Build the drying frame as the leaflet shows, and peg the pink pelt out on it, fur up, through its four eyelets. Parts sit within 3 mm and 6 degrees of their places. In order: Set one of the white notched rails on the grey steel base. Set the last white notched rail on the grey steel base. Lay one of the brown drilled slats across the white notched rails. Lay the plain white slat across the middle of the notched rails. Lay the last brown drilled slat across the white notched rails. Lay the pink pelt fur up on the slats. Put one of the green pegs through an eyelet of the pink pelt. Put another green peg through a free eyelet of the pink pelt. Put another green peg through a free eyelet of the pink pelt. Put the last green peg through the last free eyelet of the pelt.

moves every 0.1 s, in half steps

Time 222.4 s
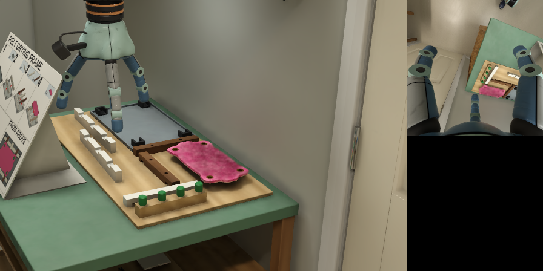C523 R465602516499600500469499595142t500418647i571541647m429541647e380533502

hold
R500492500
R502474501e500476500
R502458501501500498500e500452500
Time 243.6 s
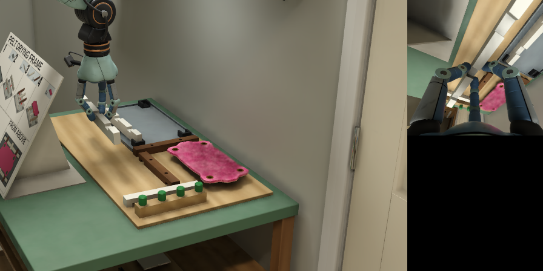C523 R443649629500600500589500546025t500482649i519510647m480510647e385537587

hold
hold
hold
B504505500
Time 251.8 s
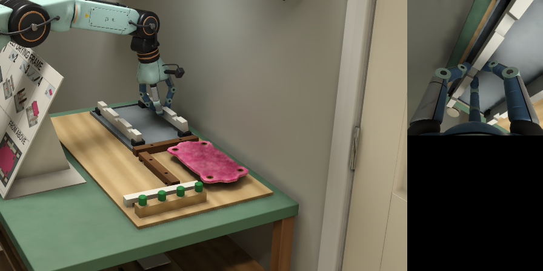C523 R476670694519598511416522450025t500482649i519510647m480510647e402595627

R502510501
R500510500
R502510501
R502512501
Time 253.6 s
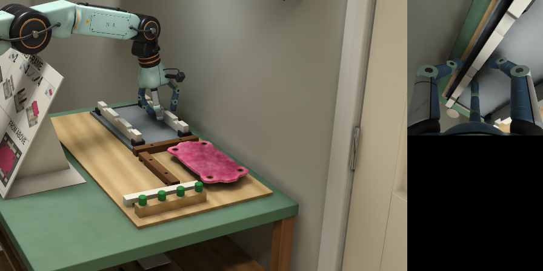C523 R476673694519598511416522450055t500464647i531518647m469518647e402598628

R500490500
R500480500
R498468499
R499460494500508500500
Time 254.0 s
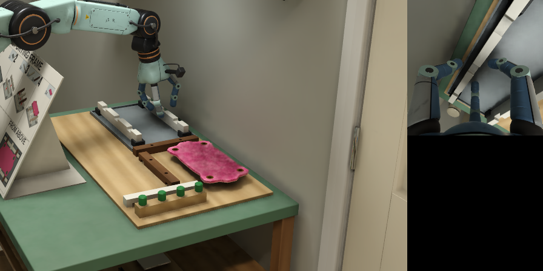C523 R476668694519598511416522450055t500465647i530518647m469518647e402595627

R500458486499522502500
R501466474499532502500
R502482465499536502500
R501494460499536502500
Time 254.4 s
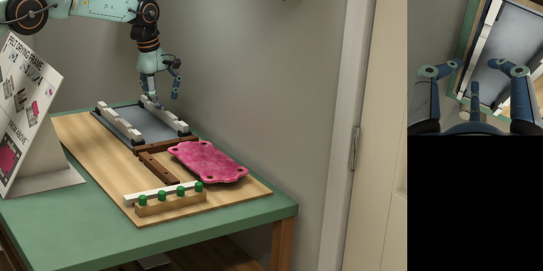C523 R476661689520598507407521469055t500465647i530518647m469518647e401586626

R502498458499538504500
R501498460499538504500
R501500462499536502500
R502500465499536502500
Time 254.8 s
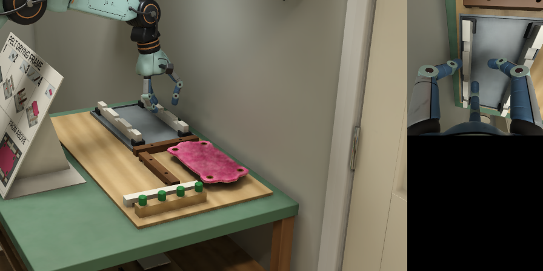C523 R477661680519598501402519496055t500465647i530518647m469518647e402579623

R502500465501538503500
R502500465501538503500
R502500468501536503500
R501500469499536504500
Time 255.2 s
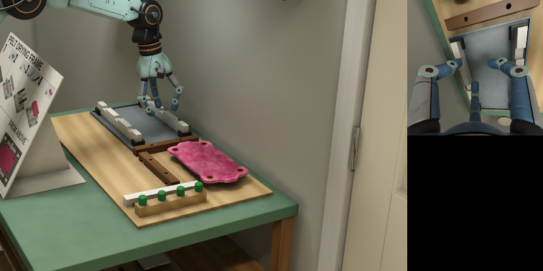C523 R477661672517598496405517525055t500465647i530518647m469518647e403577620

R500500468499536504500
R502500468501536503500
R502500468502536501500
R502500468502536501500
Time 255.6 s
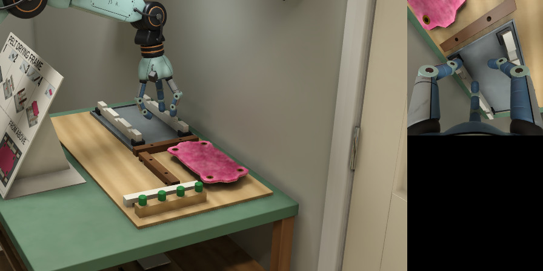C523 R478661665513599492415515550055t500465647i530518647m469518647e404575618

R501500469501538503500
R501500469502538504500
R503500471503536502500
R501500469502536501500
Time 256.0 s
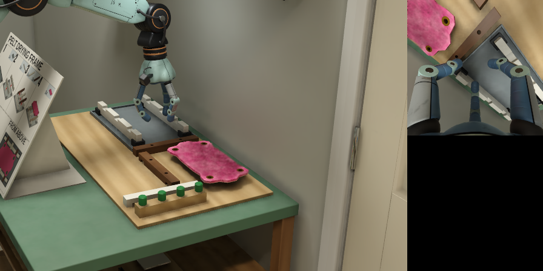C523 R478661658509599491432513572055t500465647i530518647m469518647e405573615

R501500469502538501500
R503500471502536501500
R501500469503536502500
R501500469503538502500
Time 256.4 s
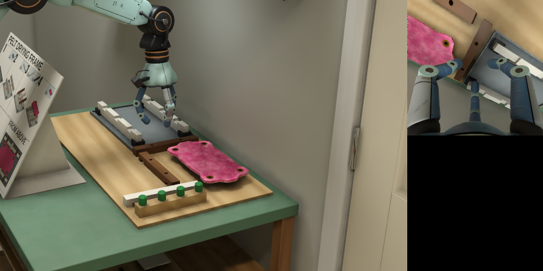C523 R478661652505599490455511589055t500465647i530518647m469518647e406571612

R501498469502538501500
R501500469502536501500
R501500469502536501500
R502500468503536502500
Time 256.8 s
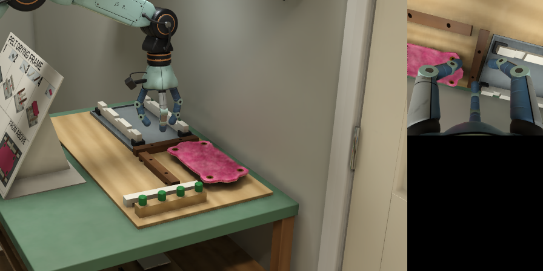C523 R479661645502600491482509598055t500465647i530518647m469518647e408569608

R501500469504536501500
R501500469503538499500
R502500468503538499500
R502500468503536499500
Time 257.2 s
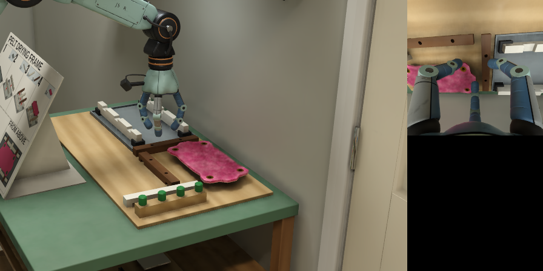C523 R479661638500600493511507599055t500465647i530518647m469518647e408566604

R501500467503536499500
R501500467503536499500
R502498465503536499500
R502500465503538499500
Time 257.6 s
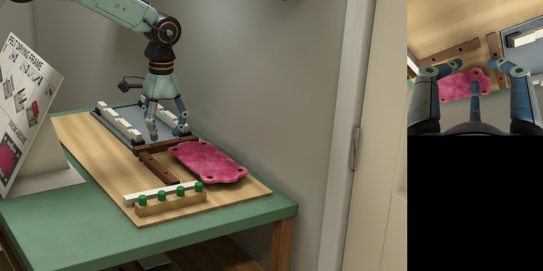C523 R480661631499600496538505592055t500465647i530518647m469518647e409562599

R500500464503538499500
R501500462501536498500
R501500462501536498500
R501502460503536499500
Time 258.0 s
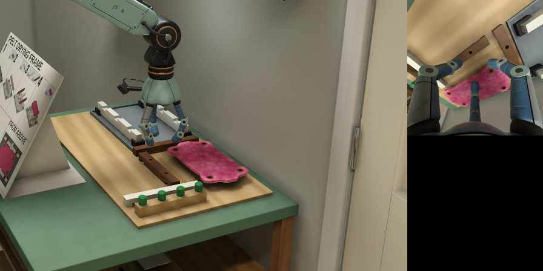C523 R480661623499600497562503578055t500465647i530518647m469518647e409559595

R502502458503536499500
R501510462501536498500
R501524467502536497500
R501530477501530498500
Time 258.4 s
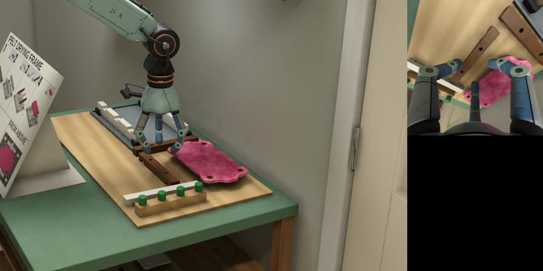C523 R480664614500600500581500558055t500465647i530518647m469518647e409557590

R501530488500520500500
R501522498500510500500
hold
hold
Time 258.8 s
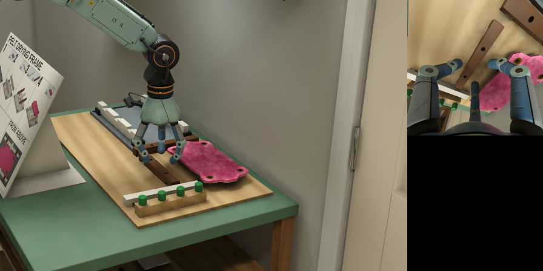C523 R481668613499600500587501550055t500465647i530518647m469518647e411559590

R500500500
hold
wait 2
R500510500501500498500t500503499i497498499m503498499
R501522498t500507498i493496498m508496498
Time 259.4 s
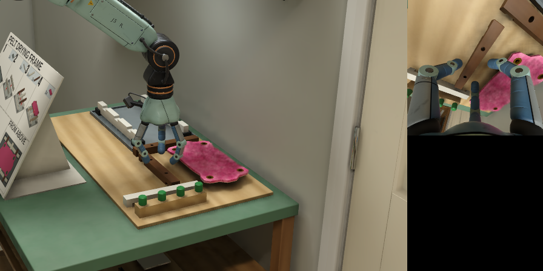C523 R481669613500600500587500550054t500465647i530517646m470517647e411560590

R501528498t500502499i498499499m502499499
R500530500t500504499i495497499m505497499
R502526501t500498501i502501501m498501501
R502522501
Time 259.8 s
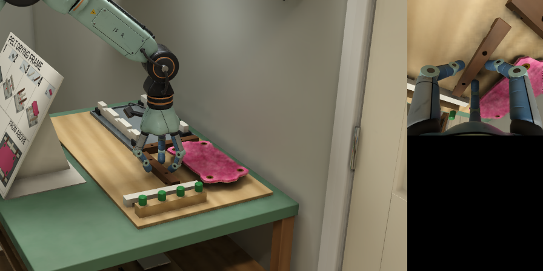C523 R481675613500600500587500550043t500470646i525515645m475515646e413563590

R500512500
hold
hold
hold
Rt500503501i497498500m503498500
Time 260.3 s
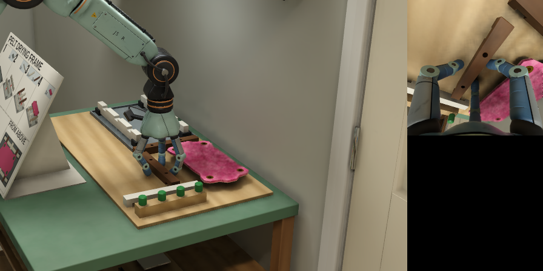C523 R481677613500600500587500550048t500468646i528516646m472516646e413564591

Rt500504501i497498501
Rt500504501
Rt500504500i497498500m503499500
Rt500504500m502499500
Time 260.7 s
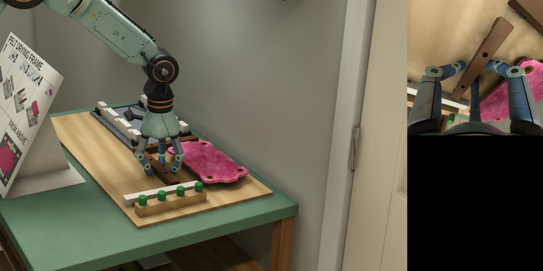C523 R481677613500600500587500550040t500472648i525514647m475514646e413564591

Rt500504500
Rt500504500
Rt500504500
Rt500504500
Rt500504500
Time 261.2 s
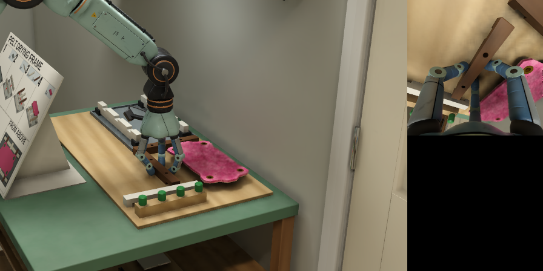C523 R481677613500600500587500550035t500477648i523513646m477514646e413564591

Rt500504500
R500502500t500504500
R500500500t500504500i499499500m501498500
R500486500t500504500
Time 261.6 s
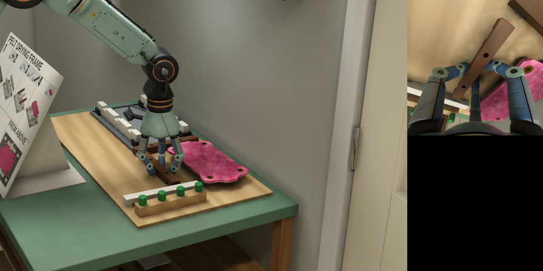C523 R481676613500600500587500550034t500479649i523514647m477514647e413564591

R502468501t500505500i499498501m501497501
R501448503500508500500t500506499i499497500m501496500
R497438508500518500500i499496500
R497442519499528502500
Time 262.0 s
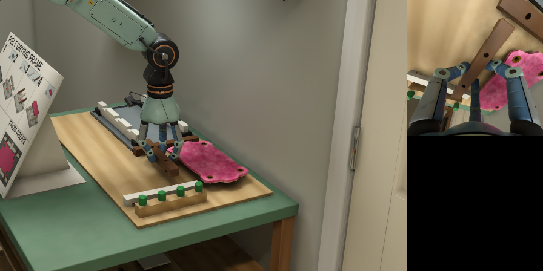C523 R481666614500600500590500544033t500480650i523514648m477514648e410558590

R496454531499534502500
R498470539499534502500
R496482545501534503500
R496492545502534501500
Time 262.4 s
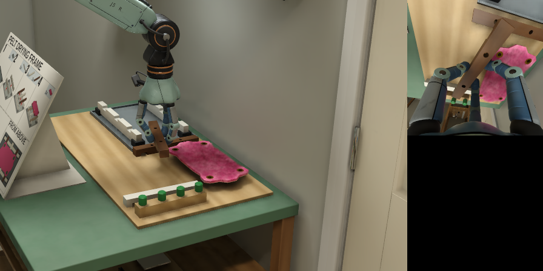C523 R480659622499600499598501520033t500479650i523514648m477514648e408557594

R496498545502536501500
R494500544502536501500
R495502543501534503500
R495500543501534503500
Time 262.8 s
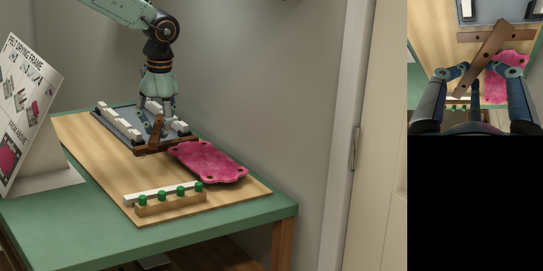C523 R478659631498600500600502493033t500479650i523514648m477514648e408560598

R496500541500534500500
R496500541500534500500
R495500543502536501500
R496500541502534501500
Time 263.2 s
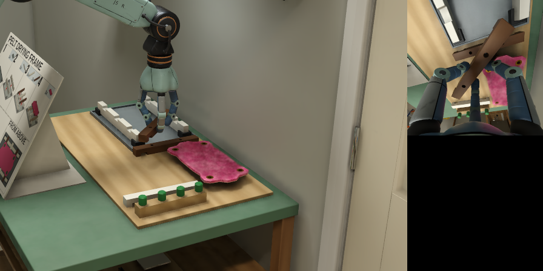C523 R477659641497600501594503467033t500479650i523514648m477514648e408563602

R496500541502534501500
R495500543502534501500
R494500544502536501500
R494500544503534499500
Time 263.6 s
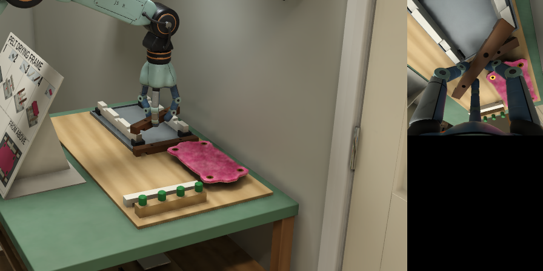C523 R476659650496600502582504443033t500479650i523514648m477514648e408567607

R496500545503534499500
R495500547502534501500
R495502550502534501500
R495512550502534501500
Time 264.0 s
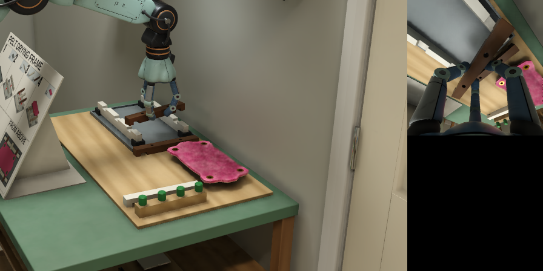C523 R475659661497600504564505423033t500479650i523514648m477514648e407573612

R496524541502530501500
R498532525503520499500
R499530509503510499500
R499518502
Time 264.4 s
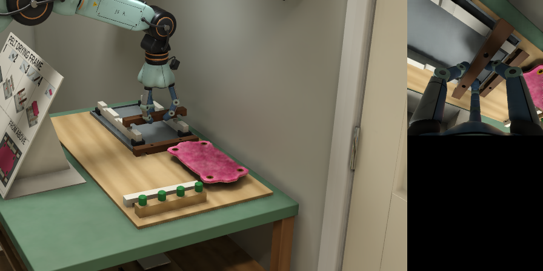C523 R474665667497600506550506414033t500479650i523514648m477514648e407579615

hold
R500500500500500500500
hold
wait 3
R500504500497500501500
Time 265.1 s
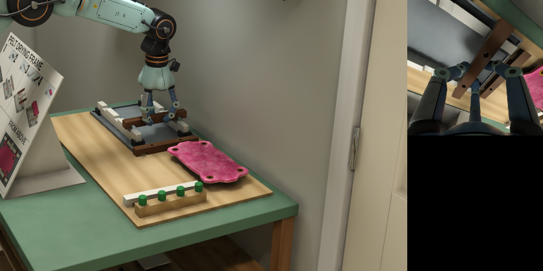C523 R474666667497600506550506414033t500479650i523514648m477514648e408579615

R500508500494500501500
R499510502
R500510500
R500510500
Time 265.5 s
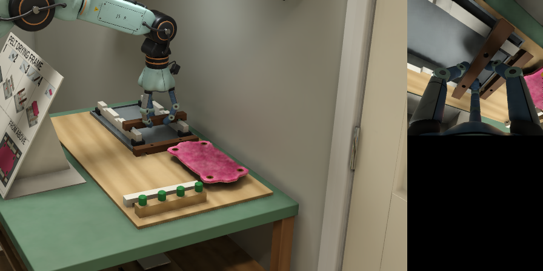C523 R474668667497600503550505414033t500479650i523514648m477514648e408582616

R500510500
R500510500
R498510499
R500510500
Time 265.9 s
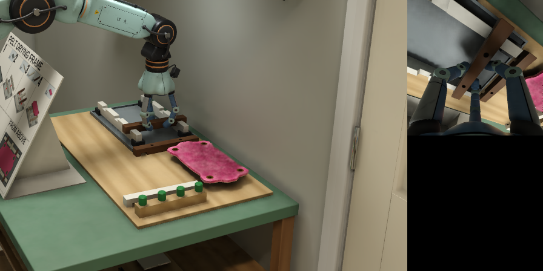C523 R474670667497600503550505414033t500479650i523514648m477514647e408583616

R500508500
R500506500
hold
Ri502500499m499500499
Ri503500499m498500499
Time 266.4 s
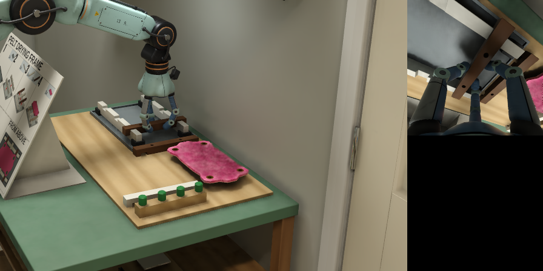C523 R474671667497600503550505414034t500480650i523514647m477514647e408584616

Rm497500499
Ri502498499m498499499
Rt500503499m499498500
R501500498t500501500i500499500m501499500
Rt500499500i500501500m500500501
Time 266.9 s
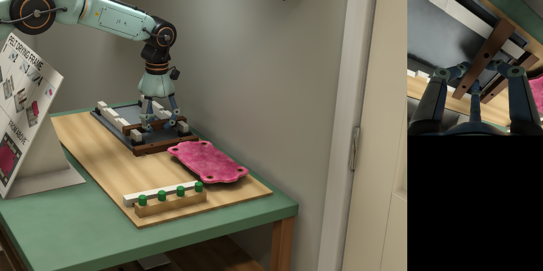C523 R474671667497600503550505414036t500480650i525515646m476515646e408584616

Rt500497499i502502500m498502500
Rt500495499i504503500m496503500
Rt500480497i514507500m486508500
Ri511506500m488506500
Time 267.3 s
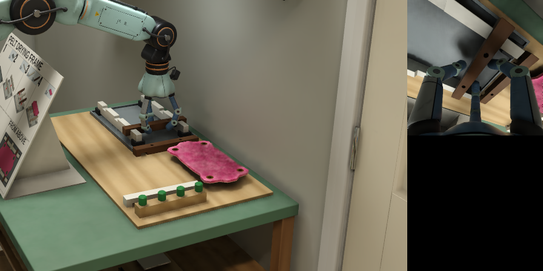C523 R474671667497600503550505414056t500467648i532520647m468520647e408584616

Rt500488498i506502500m494502500
Ri499499500m501498500
Rt500501500i497498500m503498500
hold
Rt500501500
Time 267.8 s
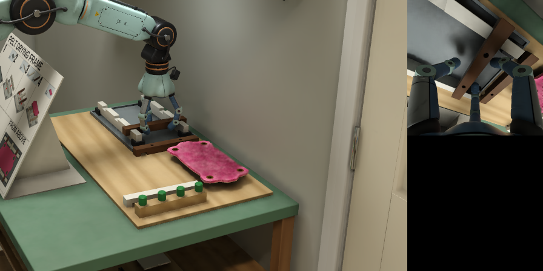C523 R474671667497600503550505414062t500461647i534520647m466520647e408584616

hold
R500494500
R500486500
R500472500
R499462494
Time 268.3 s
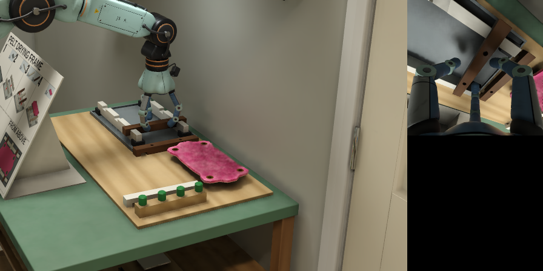C523 R474668667497600503550505414062t500461647i534520647m466520647e408582616

R502458472497500501500
R505456446496502499500
R509472419495502497500
R510490403495500497500
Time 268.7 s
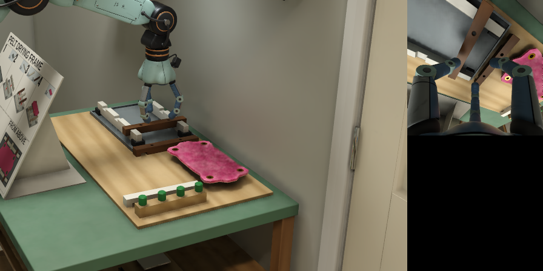C523 R475660656498600501549502413062t500461647i534520647m466520647e407570610

R510500396492500497500
R510500396492502497500
R511500394493502496500
R511500394492502494500
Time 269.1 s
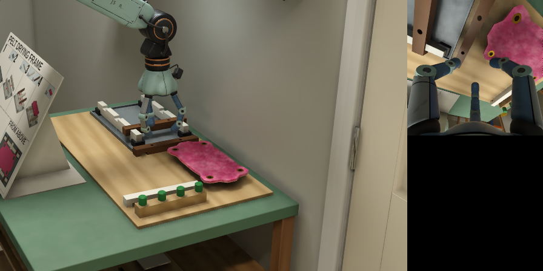C523 R478660632501600497549497413062t500461647i534520647m466520647e407560600

R510498396491502496500
R512498397491502496500
R512500397493502496500
R510500396493502496500
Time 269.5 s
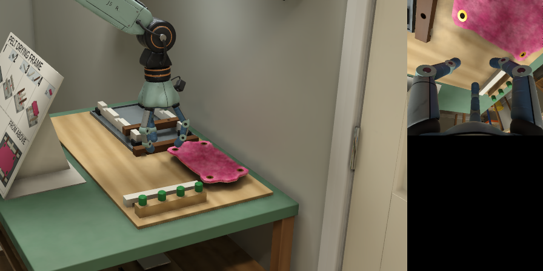C523 R481660609505600491547490412062t500461647i534520647m466520647e407554590

R510500396491502496500
R509502397492502497500
R509516407493502496500
R508532423
